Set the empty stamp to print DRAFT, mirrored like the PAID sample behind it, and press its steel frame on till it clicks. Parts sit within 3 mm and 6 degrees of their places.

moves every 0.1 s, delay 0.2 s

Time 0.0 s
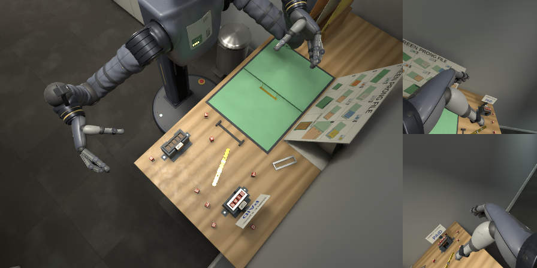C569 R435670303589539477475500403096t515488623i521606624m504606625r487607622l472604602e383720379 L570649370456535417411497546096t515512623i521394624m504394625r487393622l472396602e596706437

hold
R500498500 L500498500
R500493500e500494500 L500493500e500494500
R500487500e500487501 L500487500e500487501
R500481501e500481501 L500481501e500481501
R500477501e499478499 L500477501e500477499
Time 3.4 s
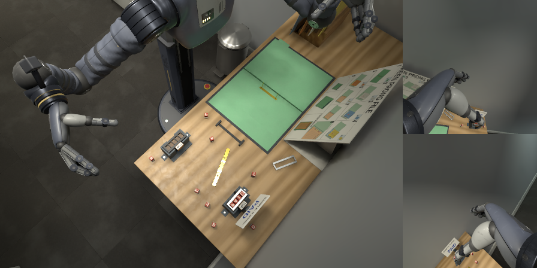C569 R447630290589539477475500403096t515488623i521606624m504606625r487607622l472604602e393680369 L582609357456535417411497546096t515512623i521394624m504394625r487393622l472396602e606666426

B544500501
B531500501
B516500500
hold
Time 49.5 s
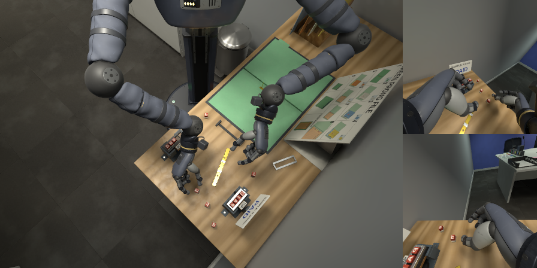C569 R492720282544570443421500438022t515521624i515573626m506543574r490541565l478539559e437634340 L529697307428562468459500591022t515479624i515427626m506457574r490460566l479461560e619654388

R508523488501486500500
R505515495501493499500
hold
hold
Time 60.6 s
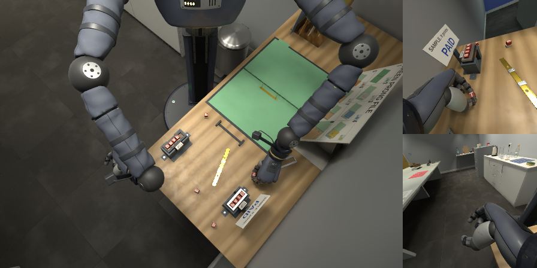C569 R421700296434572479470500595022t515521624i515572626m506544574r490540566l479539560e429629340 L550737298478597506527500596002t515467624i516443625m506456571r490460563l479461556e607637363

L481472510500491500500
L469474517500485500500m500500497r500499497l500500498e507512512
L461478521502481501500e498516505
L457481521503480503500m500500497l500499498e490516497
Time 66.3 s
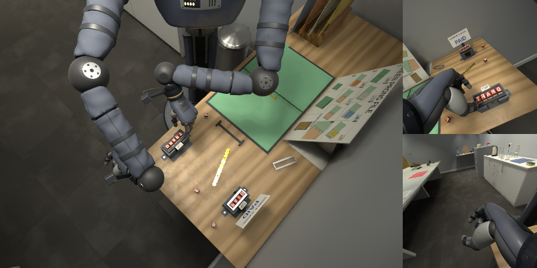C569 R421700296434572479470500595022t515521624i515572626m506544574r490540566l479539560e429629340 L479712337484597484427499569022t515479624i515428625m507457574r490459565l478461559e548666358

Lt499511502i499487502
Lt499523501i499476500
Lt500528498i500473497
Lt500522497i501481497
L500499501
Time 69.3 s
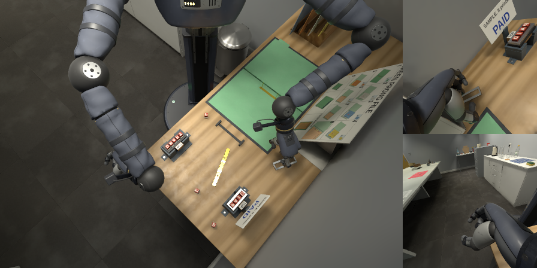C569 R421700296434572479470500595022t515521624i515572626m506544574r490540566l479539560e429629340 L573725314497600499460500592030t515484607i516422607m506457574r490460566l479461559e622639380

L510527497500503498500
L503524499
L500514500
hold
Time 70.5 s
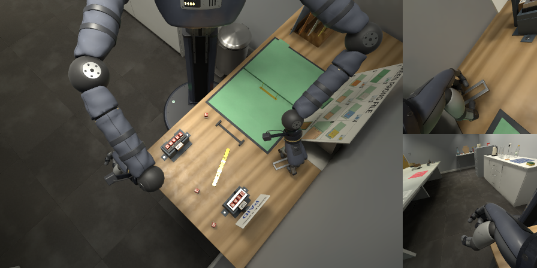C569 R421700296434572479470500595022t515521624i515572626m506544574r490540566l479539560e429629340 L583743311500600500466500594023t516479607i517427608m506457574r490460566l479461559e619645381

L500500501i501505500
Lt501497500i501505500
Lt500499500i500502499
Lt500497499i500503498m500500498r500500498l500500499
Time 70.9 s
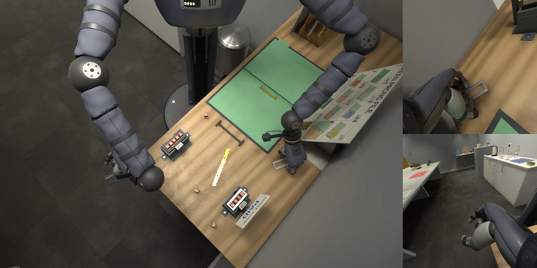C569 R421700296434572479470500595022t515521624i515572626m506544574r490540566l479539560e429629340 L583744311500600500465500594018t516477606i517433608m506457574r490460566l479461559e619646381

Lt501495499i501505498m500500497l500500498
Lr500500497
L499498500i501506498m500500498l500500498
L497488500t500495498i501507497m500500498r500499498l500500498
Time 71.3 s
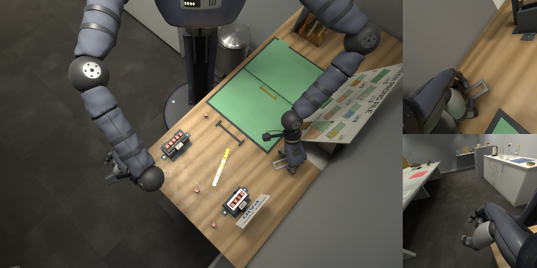C569 R421700296434572479470500595022t515521624i515572626m506544574r490540566l479539560e429629340 L583744311500600500465500594017t517476607i517433608m506457572r490460564l479460558e619646381

L492476500500499500500t500494497m500500498r500499498e505487499
L477473503500497500500t500493497i501508497m500500498
L461476506500495500500
L450482507500494500500t500492497i502510496m500500499r500500498l500499499
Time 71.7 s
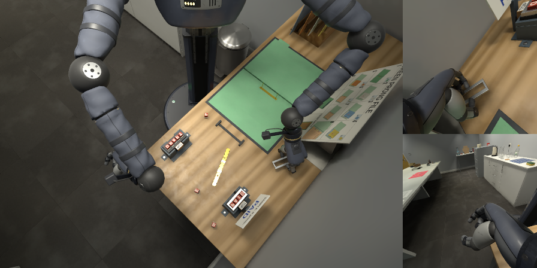C569 R421700295434572479470500595022t515521624i515572626m506544574r490540566l479539560e429629340 L581737311500600500464500593017t517476607i517433608m506456569r490459562l478460556e620643381

L447486507501494500500e479509477
L446488508502494501500t500490496i502511495m500500498l501499498e474510474
L446488507502493501500e471512475
L446488508502493502500t500489496i502512495m500499498r499499499e467514476
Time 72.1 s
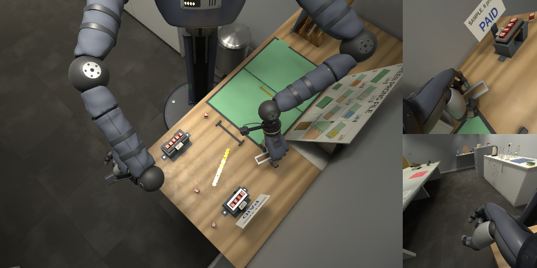C569 R421700296434572479470500595022t515521624i515572626m506544574r490540566l479539560e429629340 L560730315500600500457500590017t517476607i518433608m506456568r490459560l478460555e614645374

L446488508502494502500e465513477
L447488508501494502500t500488495i502514494r500499499l500500499e462513478
L447488508501493501500e459513480
L447488508502493501500t501486494i502515493m500500499r500499499l500500499e456512481
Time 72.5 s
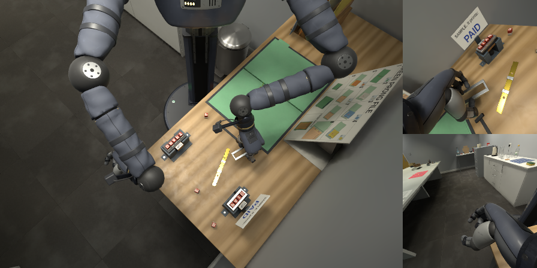C569 R421700296434572479470500595022t515521624i515572626m506544574r490540566l479539560e429629340 L537725319497600503448496585017t517476607i518433608m506456566r490458559l479459554e601651364

L447488508502494502500e454510483
L447489508501494502500e453509486
L446490508501494502500t501485494i502516492m500500498r500500498l500499499e450509489
L446493508501493502500t501484493i502517491e448509493
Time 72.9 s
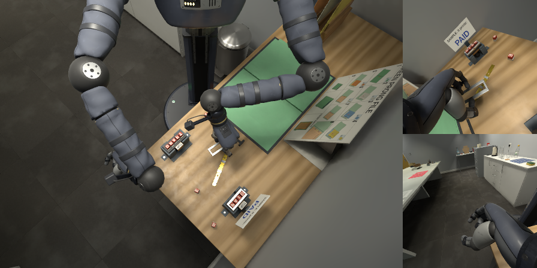C569 R421700296434572479470500595022t515521624i515572626m506544574r490540566l479539560e429629340 L514720323494600505440493580017t517476607i518433609m506455565r490457558l478459553e582656356

L447496508502493502500e447508497
L449499508501494502500e449507500
L452502507501495502500e452506503
L459504506501495502500e457504505
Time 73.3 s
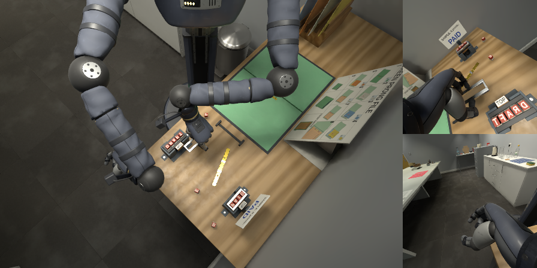C569 R421700296434572479470500595022t515521624i515572626m506544574r490540566l479539560e429629340 L491717326491599506432489573017t517476607i517433608m506455563r490457557l478458552e560659354

L466505505500496501500
L478510504
L489513502
L496510500
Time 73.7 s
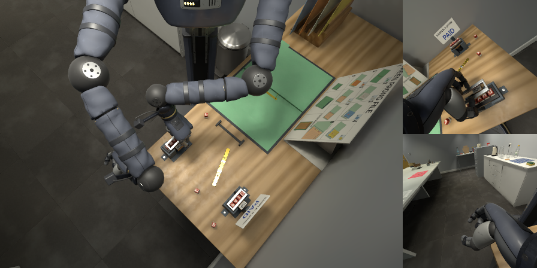C569 R421700296434572479470500595022t515521624i515572626m506544574r490540566l479539560e429629340 L474719329489599506428488568017t517476607i517433608m506456563r490457557l478458552e542661356

L499504500
L500501500
hold
hold
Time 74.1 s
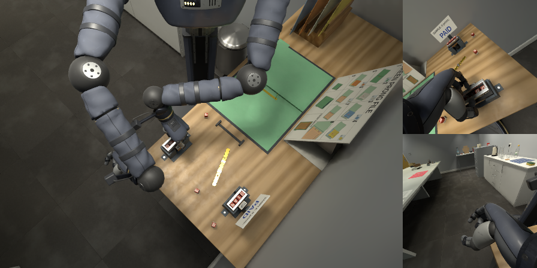C569 R421700296434572479470500595022t515521624i515572626m506544574r490540566l479539560e429629340 L473723329489599506428488569017t517476607i517433608m506456563r490457557l478458552e538663358

L501500500500500501500
L502501500499501503500
L503502501498503505500
L502502502498502504500
L500503501
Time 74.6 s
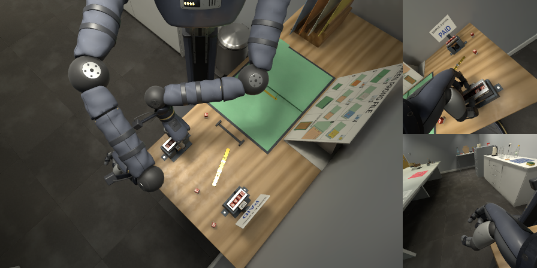C569 R421700296434572479470500595022t515521624i515572626m506544574r490540566l479539560e429629340 L473723329486599505429487569017t517476607i517433608m506456563r490457557l478458552e540663358

L497502500
L496502500
L498502500
L500503501
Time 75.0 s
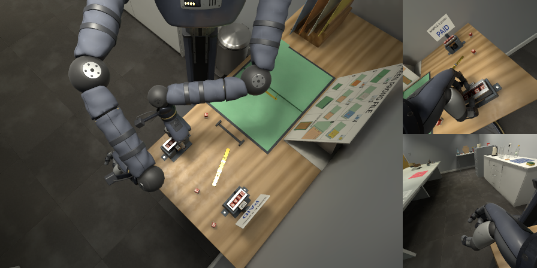C569 R421700296434572479470500595022t515521624i515572626m506544574r490540566l479539560e429629340 L472724330484599504430486570017t517476607i517433608m506456563r490457557l478458552e542664358

L501504501498500497500
L500505501496500494500
L499505501496500493500
L499505501497500493500
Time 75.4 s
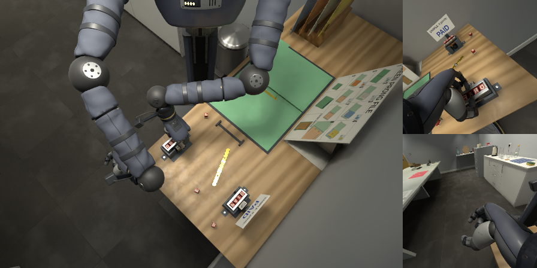C569 R422700296434572479470500595022t515521624i515572626m506544574r490540566l479539560e429629340 L472726330487599502430489571017t517476607i517433608m506456563r490457557l478458552e540664358

L500504500498500495500
Lt499483492m500499499r500499499l500500499
hold
hold
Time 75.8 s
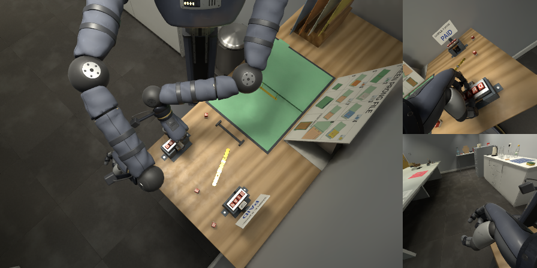C569 R421700296434572479470500595022t515521624i515572626m506544574r490540566l479539560e429629340 L472727330495600498430498571017t517476607i517433608m506455563r490457556l478458552e535664360

L500502500t500481491i504520490
L500504500t502473486i506526484m500500501
L500507500i506527483
L501510500t502472485
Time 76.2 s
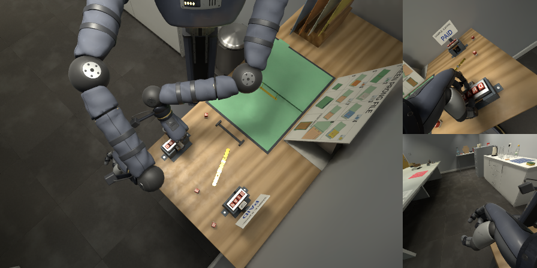C569 R421700296434572479470500595022t515521624i515572626m506544574r490540566l479539560e429629340 L472727330495600498430498571017t517476607i518433608m506455562r490457556l478458551e535664360

L501512501500500500500
L501514500t504472486m500500499
L502514500
L502515500
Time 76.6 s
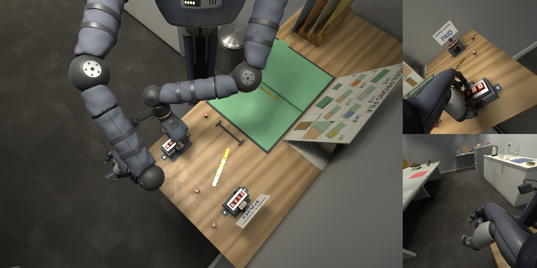C569 R422700296434572479470500595022t515521624i515572626m506544574r490540566l479539560e429629340 L472728330495600497430499571017t516475606i517432607m506455563r490457556l478458551e535664360

hold
hold
hold
L502510500t502485495i503516494
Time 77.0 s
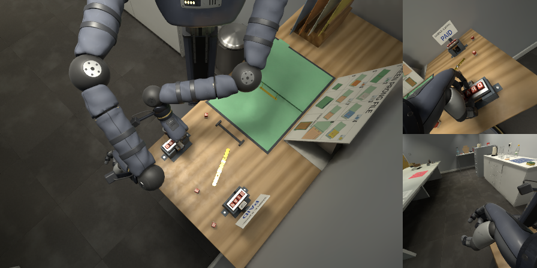C569 R422700296434572479470500595022t515521624i515572626m506544574r490540566l479539560e429629340 L472728330495600497430499571017t516475605i517431607m506455562r490457556l478458551e535665360

L502506499t500500501i500501500e502506504
L502505499t500502500i500499500e502508506
L501504499t499503500i499497500e501507506
Lt499504500i499496500
L501497500t498507501i499493501m500501503r500501502l500501501
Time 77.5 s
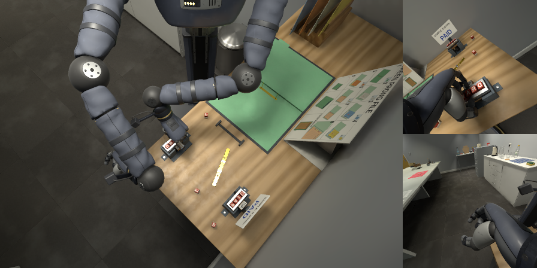C569 R421700296434572479470500595022t515521624i515572626m506544574r490540566l479539560e429629340 L472729330495600498430498571019t517476606i517431607m506455562r490457556l478458551e535666361

L501486501t499505501i499493501m500502507r500504504l501503503
L500473502499500501500t500503501m500502507r500501505l500501504
L497463508494500506500t501501500m500501507r500501503l501501503
L493459517489500511500m500500505r500499504l501500505
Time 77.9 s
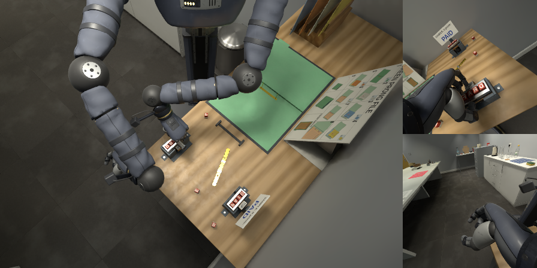C569 R421700296434572479470500595022t515521624i515572626m506544574r490540566l479539560e429629340 L472725330495600498430498571028t515483607i516423607m506456567r490459559l478460553e536667362

L489463526485500514500r500500504e510502499
L486470530484500515500l500500504
L485478529485500513500m500500501r500500502e498502502
L487484524488499511500e493488492
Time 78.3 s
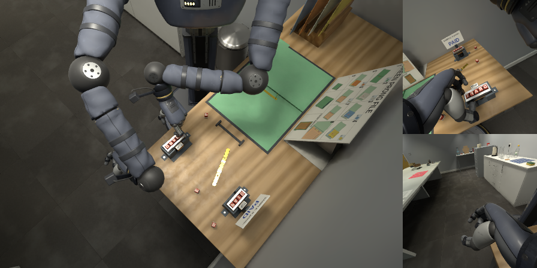C569 R421700296434572479470500595022t515521624i515572626m506544574r490540566l479539560e429629340 L469709337478596481430498571029t516483607i516422607m506457573r490459564l479461558e540666360

L493491513493499507500r500501501e494485489
L498497504498500502500
Lr500501501
hold
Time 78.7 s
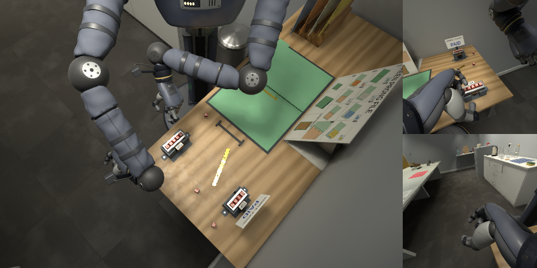C569 R421700296434572479470500595022t515521624i515572626m506544574r490540566l479539560e429629340 L464703345466588467430499571029t516483607i516422607m506457574r490459565l478461560e539663358

hold
hold
hold
R500500500
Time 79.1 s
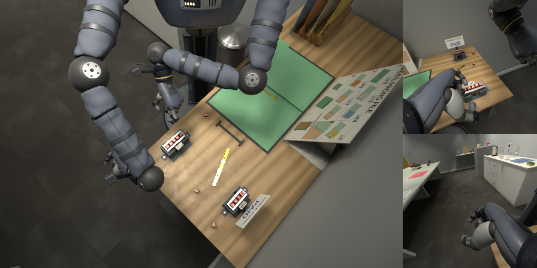C569 R421700296434572479470500595022t515521624i515572626m506544574r490540566l479539560e429629340 L464703345466588468430499571029t516483607i516422607m506457574r490460566l478461560e538663358

hold
hold
hold
hold
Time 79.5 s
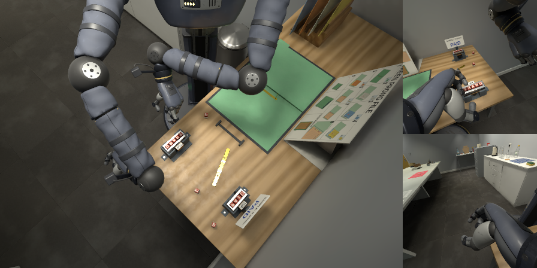C569 R421700296434572479470500595022t515521624i515572626m506544574r490540566l479539560e429629340 L464703345466588468430499571029t516483607i516422607m506457574r490460566l478461560e538663358

hold
hold
hold
hold
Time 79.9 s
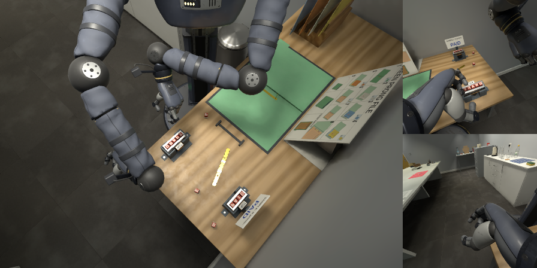C569 R421700296434572479470500595022t515521624i515572626m506544574r490540566l479539560e429629340 L464703345466588468430499571029t516483607i516422607m506457574r490460566l478461560e538663358

done
